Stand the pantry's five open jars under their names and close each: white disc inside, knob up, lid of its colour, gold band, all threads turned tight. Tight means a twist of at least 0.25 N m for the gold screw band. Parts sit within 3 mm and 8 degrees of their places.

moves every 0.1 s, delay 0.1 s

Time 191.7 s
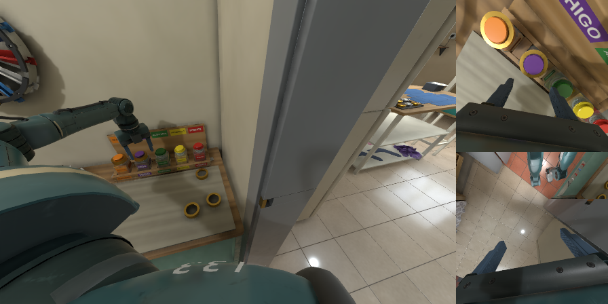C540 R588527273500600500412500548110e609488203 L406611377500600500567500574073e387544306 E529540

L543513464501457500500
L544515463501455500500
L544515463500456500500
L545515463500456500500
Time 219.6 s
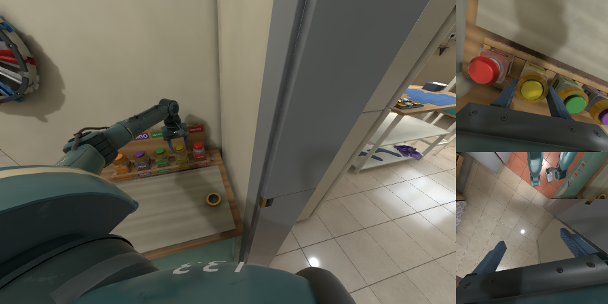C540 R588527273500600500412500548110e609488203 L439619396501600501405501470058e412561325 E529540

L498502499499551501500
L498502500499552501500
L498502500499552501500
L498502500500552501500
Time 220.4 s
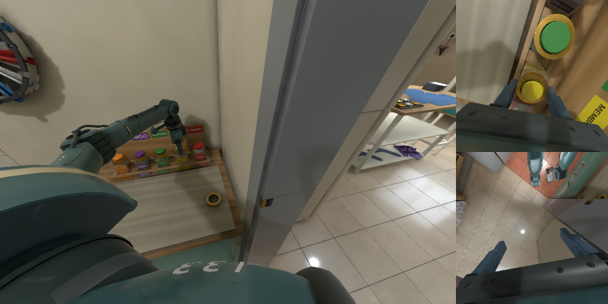C540 R588527273500600500412500548110e609488204 L440619396501600501462499593058e411560325 E529540

L497502501500552502500
L497502501500552502500
L497502501500552501500
L498502501500552501500
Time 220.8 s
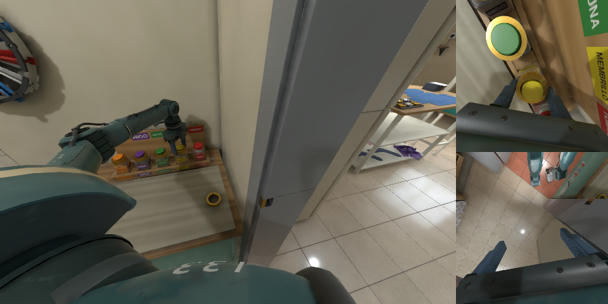C540 R588527273500600500412500548110e609488204 L440619396501600501548499588058e411559326 E529540

L498502501500552501500
L498502501500553501500e500496502
L498502501500550501500
L498502501500540501500
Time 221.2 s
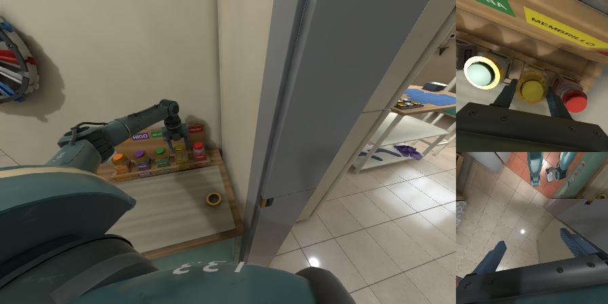C540 R588527273500600500412500548110e609488204 L440619396501600501593499535058e411558326 E529540

L498502501500530501500
L498502502500516501500
L499502502500505501500
hold
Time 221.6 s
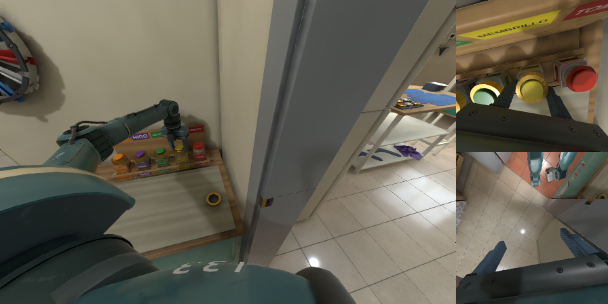C540 R588527273500600500412500548110e609488204 L439619396501600501598499481058e411558326 E529540

L499502501
hold
L500501501500500500500
hold
hold
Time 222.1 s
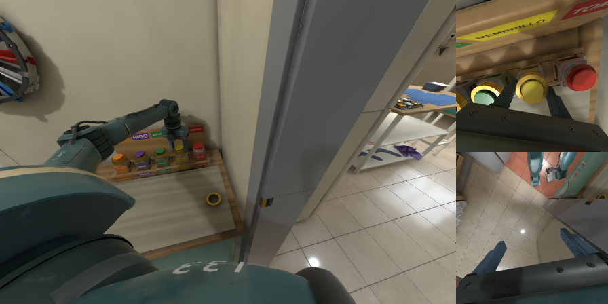C540 R588527273500600500412500548110e609488204 L439619396501600500598499479058e411558326 E529540

hold
L500500500
hold
L500500500500500500500
hold
L500500501500500500510
hold
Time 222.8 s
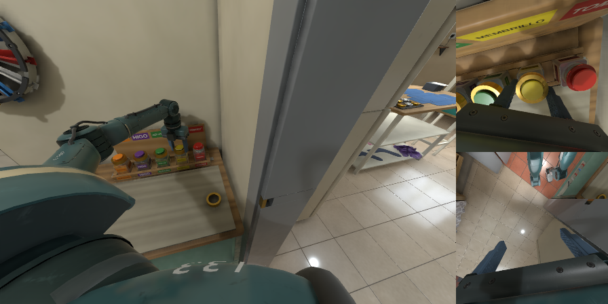C540 R588527273500600500412500548110e609488203 L439619396501600500598499479058e411557326 E529540

hold
hold
hold
L499501500500492501500
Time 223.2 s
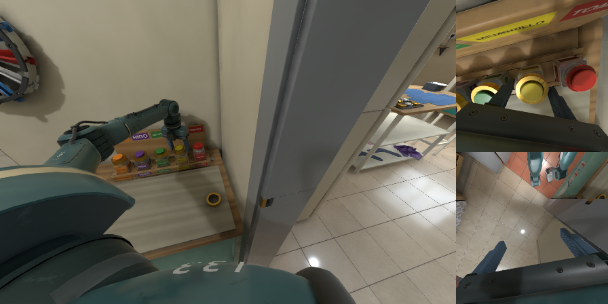C540 R588527273500600500412500548110e609488203 L439619396501600500598499479068e411557326 E529540

L499502500500481501500
L499501500501469500500
L499500500501457500500
L500500500500450500500
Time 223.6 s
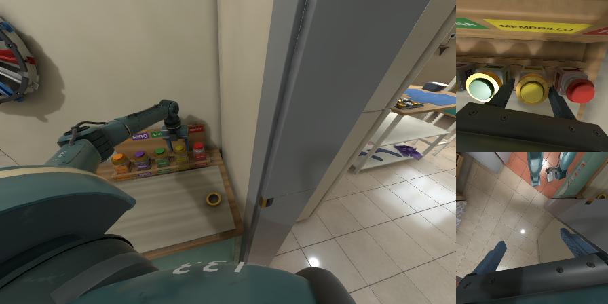C540 R588527273500600500412500548110e609488203 L439619396501600501600499507068e411558326 E529540

L501500500500449500500
L500500500500448500500
L500501500500448500500
L500501500500447500500e500499500
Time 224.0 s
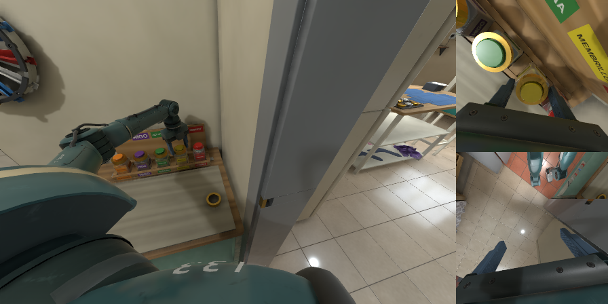C540 R588527273500600500412500548110e609488203 L439619396500600501559499581068e411559326 E529540

L500500500501448500500
L500499500501448500500
L500500500500448500500
L500500500500448500500
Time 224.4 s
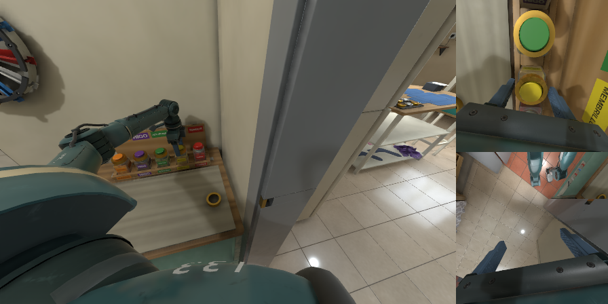C540 R588527273500600500412500548110e609488203 L439619396500600501483499599068e411559325 E529540

L500500500500448500500
L500500500500448500500
L500500500501448500500
L500500500501448500500e499499499
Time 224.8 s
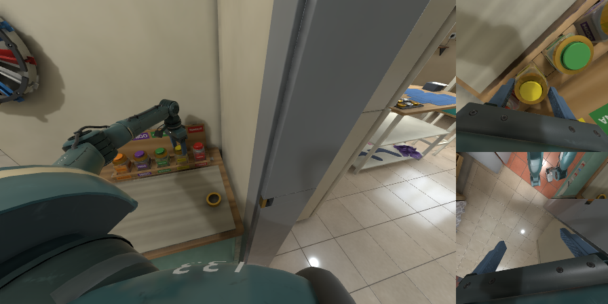C540 R588527273500600500412500548110e609488203 L439619396500600501418500557068e412561325 E529540

L500500500501448500500
L500500500500448500500
L500500500500448499500
L500500500501448499500
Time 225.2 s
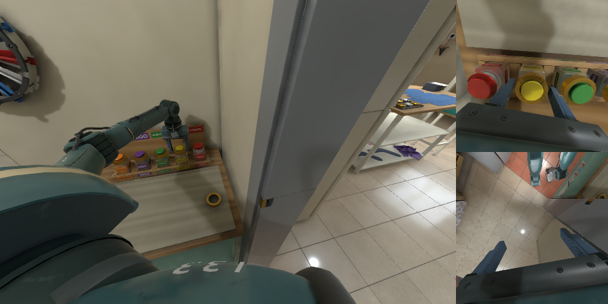C540 R588527273500600500412500548110e609488203 L439620396500600501402500481068e412562325 E529540

L500500500501448500500
L500500500500448500500
L500501500500448500500e501500501
L500500500500455500500
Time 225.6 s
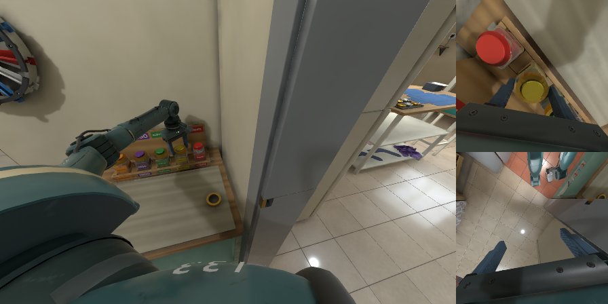C540 R588527273500600500412500548110e609488203 L439620396500600501445501417068e412563325 E529540

L500499500501466500500
L501500500500479500500
L500500500500492500500
hold
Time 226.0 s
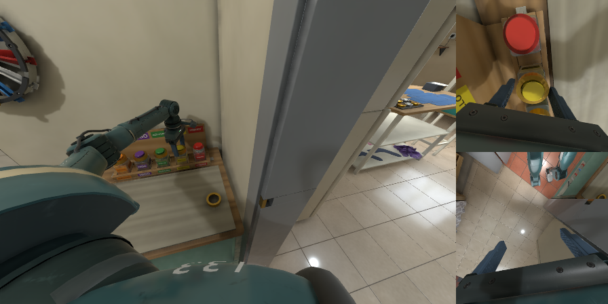C540 R588527273500600500412500548110e609488203 L439619396500600500486501401068e413563325 E529540

hold
L500501500500500500460
L500501500500500500460
L500500500500500500460
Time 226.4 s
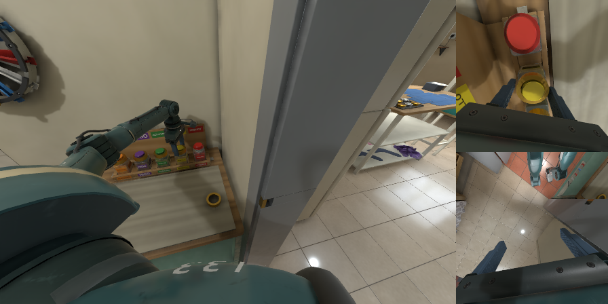C540 R588527273500600500412500548110e609488203 L439620396500600501486501401061e413563325 E529540

L500500500500500500460
L500500500500500500490
L500500500500507500490
L500500500500518500490
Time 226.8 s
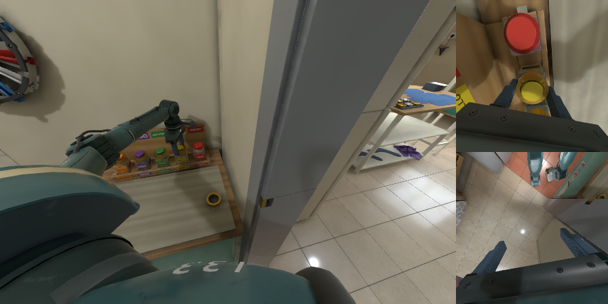C540 R588527273500600500412500548110e609488203 L439620396500600501485501401058e413564325 E529540

L500500500500531500500
L500500500499543500500
L500500500499549500500
L500500500499552500500
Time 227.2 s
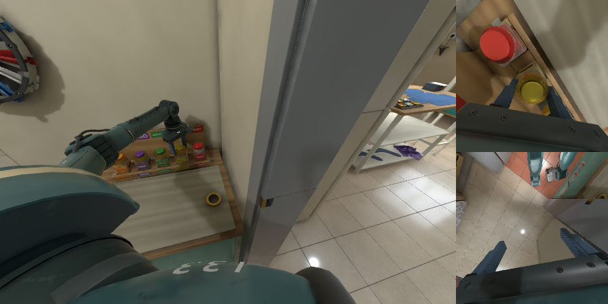C540 R588527273500600500412500548110e609488203 L439620396501600501437501422058e412563325 E529540

L500500500499552501500
L499500499499551501500e499495501
L499501499499552501500
L499500499499552501500
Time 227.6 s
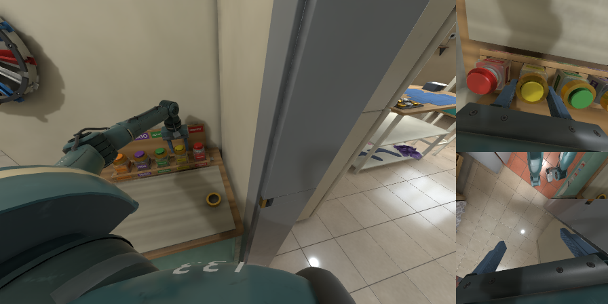C540 R588527273500600500412500548110e609488203 L439620396501600501401501490058e412562325 E529540

L499500500499552502500
L498500500499552502500
L498500500500551501500
L498500500500551501500
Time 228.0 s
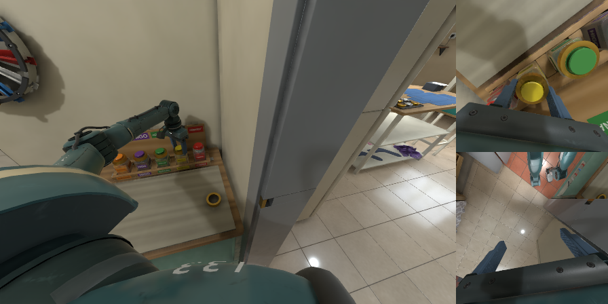C540 R588527273500600500412500548110e609488203 L440620396501600500423501564058e412561325 E529540

L498500500500552502500
L498500500500552502500e499495501
L498500500500552501500
L498500501500552501500
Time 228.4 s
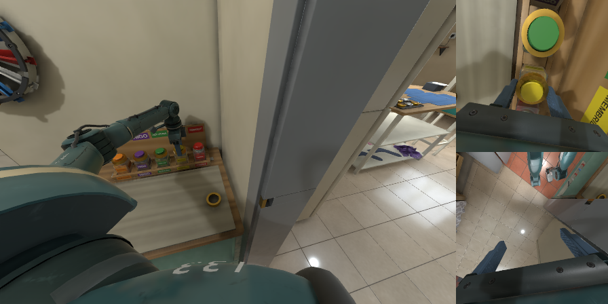C540 R588527273500600500412500548110e609488203 L439620396501600500491500600058e412560326 E529540

L499500501501551501500
L499500501501551501500
L499500501500552500500
L499500501500551500500
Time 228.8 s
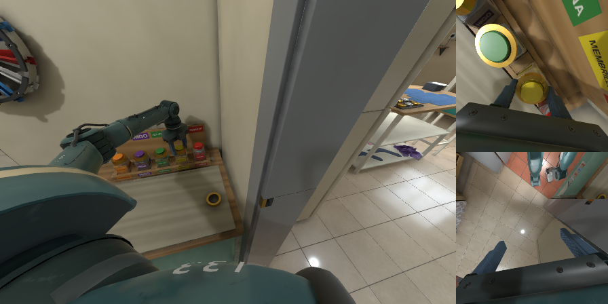C540 R588527273500600500412500548110e609488203 L439620396500600500564499577058e411559326 E529540

L499500501500545500500
L499501501501534500500e498496500
L499501501501524501500
L500500501501516501500
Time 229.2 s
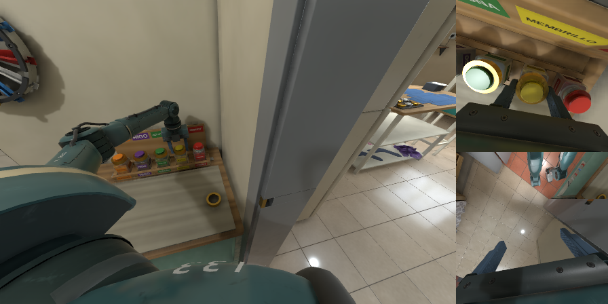C540 R588527273500600500412500548110e609488204 L439620396501600500596499526058e411559326 E529540

L499500501500509500500
hold
hold
L500500500500500500500
hold
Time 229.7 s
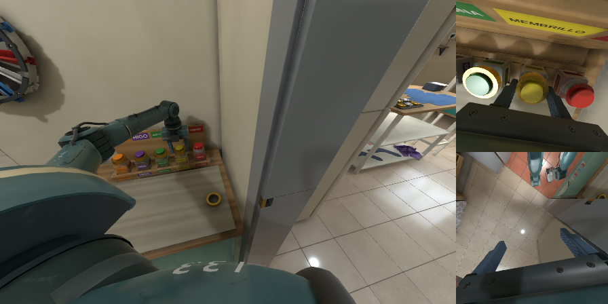C540 R588527273500600500412500548110e609488204 L439620396501600500599499517058e411558326 E529540

hold
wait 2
L500500500500500500515
hold
hold
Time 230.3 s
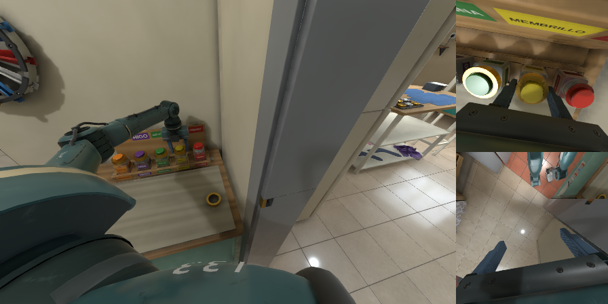C540 R588527273500600500412500548110e609488203 L439620396501600501599499517064e411558326 E529540

hold
L500494499500499500500
L502481498500493500500
L507475492501483501500
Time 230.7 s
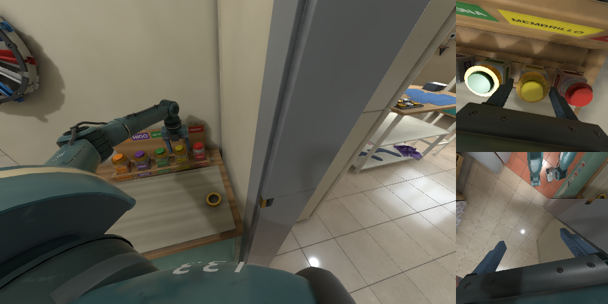C540 R588527273500600500412500548110e609488203 L439618395501600500598499519073e411558325 E529540

L515480481501472501500
L522491472500463500500
L527504466500457500500
L529511463500453500500
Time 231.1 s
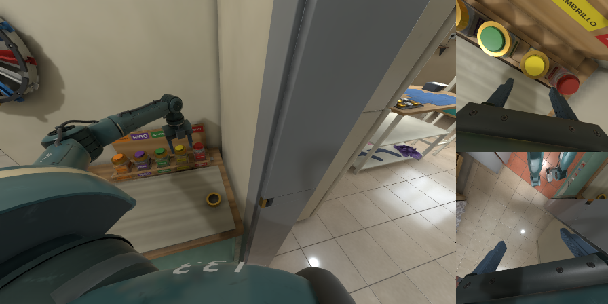C540 R588527273500600500412500548110e609488203 L447611386500600501579500561073e406556323 E529540

L530514462500452499500
L530515463501452499500e496504496
L530516462501451500500
L530516462500450500500
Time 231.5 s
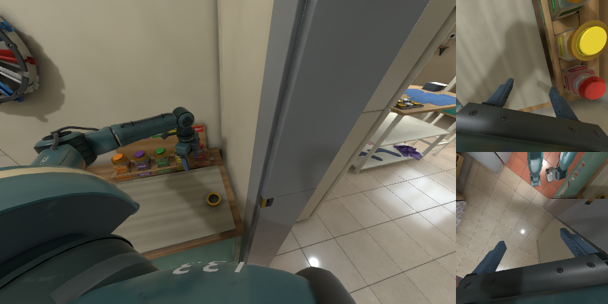C540 R588527273500600500412500548110e609488203 L460617369499600502518498598073e403558320 E529540

L531516462500450499500
L531516461500450499500
L530517461500450499500
L530518462501450500500
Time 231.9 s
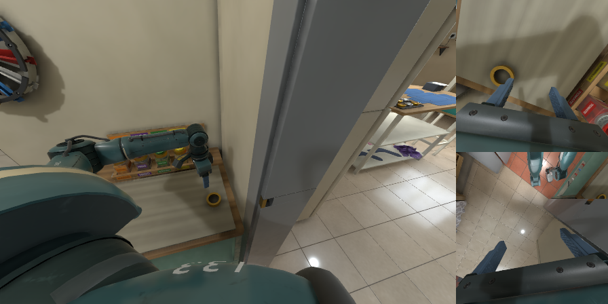C540 R588527273500600500412500548110e609488203 L474624352499600501446499584073e405564320 E529540

L524518470500461500500
L515516480500476499500
L507510490500488499500
L502504497500496500500
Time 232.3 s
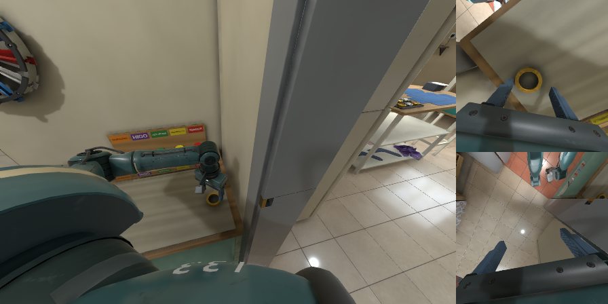C540 R588527273500600500412500548110e609488203 L483632340500600501412499548073e411572320 E529540

hold
L500500500
hold
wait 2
L502507499
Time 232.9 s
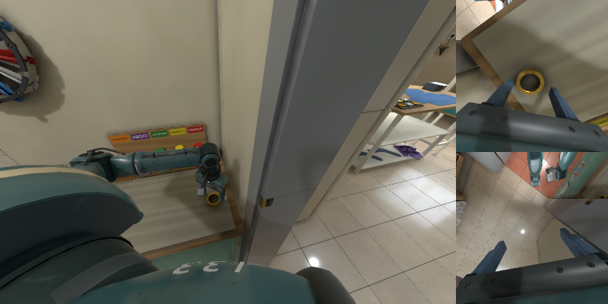C540 R588527273500600500412500548110e609488203 L483632340499600501412499547073e411573320 E529540

L503514498499500499500
L502515498
L501513499
L500508499
